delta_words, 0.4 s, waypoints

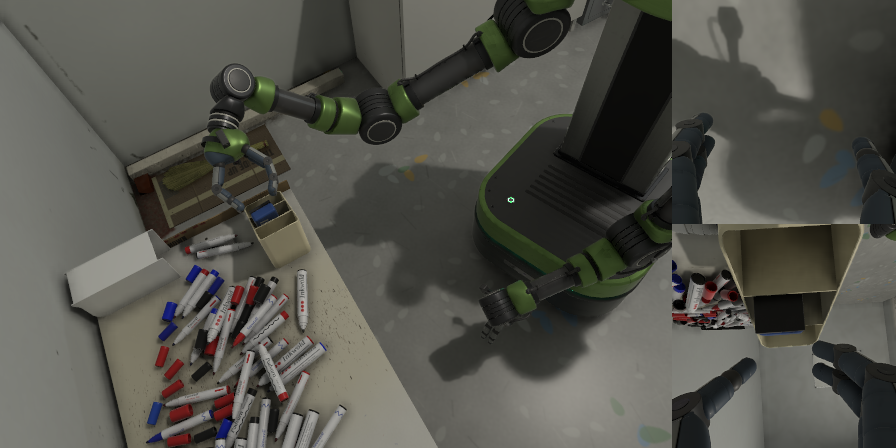R -276 764 539, 46 37 -81, 87 2 50, 52, tips 0 -35 145, 12 35 147, -12 34 146. L 266 1412 495, 0 100 0, 70 0 72, 126, tips 0 75 145, 12 -74 147, -12 -74 147. Camera 1478, -13 85 51, 99 15 0

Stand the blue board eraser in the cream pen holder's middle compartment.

R right 8 up 49 away 26 tipaway 0 open 1t500500500i500500500m500500500 L tipaway 0
